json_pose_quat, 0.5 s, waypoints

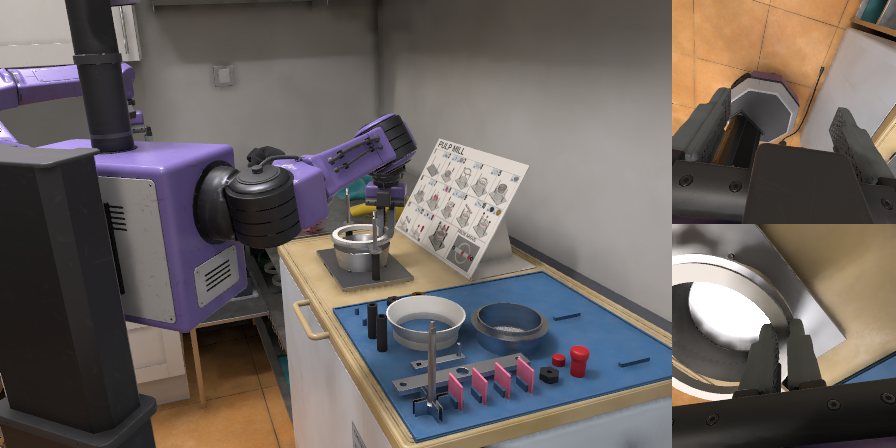R 654 -234 101, 0 1 -100, 15 -99 -1, 13. L 470 380 292, 0 0 -100, 70 -71 0, 94. Base. Camera -587 -645 567, 87 38 -32, 39 -92 -5
{"right": {"position": [0.654, -0.234, 0.101], "rotation": [0.006, -0.997, -0.074, 0.001], "gripper": 0.013}, "left": {"position": [0.470, 0.380, 0.292], "rotation": [0.002, -0.925, -0.381, -0.001], "gripper": 0.094}, "base": [0.000, 0.000, 0.000]}

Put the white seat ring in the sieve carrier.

{"right": {"position": [0.654, -0.234, 0.099], "gripper": 0.026}}
